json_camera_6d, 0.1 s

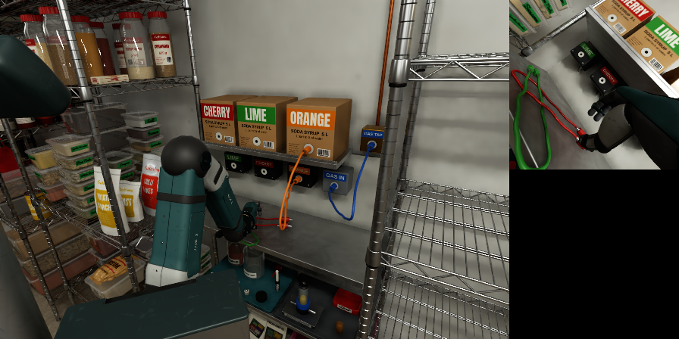R 8 196 1079, 34 52 79, 11 -85 51, 38, tips 15 21 124, 24 73 125, 6 74 125. Base. Camera 1513, -4 -93 -37
{"arm": {"position": [0.008, 0.196, 1.079], "rotation": [-0.934, 0.086, 0.346, 0.110, -0.853, 0.511], "gripper": 0.038, "thumb": [0.015, 0.021, 0.124], "index": [0.024, 0.073, 0.125], "middle": [0.006, 0.074, 0.125]}, "base": [0.000, 0.000, 0.000]}

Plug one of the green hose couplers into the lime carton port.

{"arm": {"position": [-0.017, 0.215, 1.072], "rotation": [-0.951, -0.036, 0.307, 0.216, -0.787, 0.578], "gripper": 0.038, "thumb": [0.015, 0.021, 0.124], "index": [0.024, 0.073, 0.125], "middle": [0.006, 0.074, 0.125]}, "base": [0.000, 0.000, 0.000]}
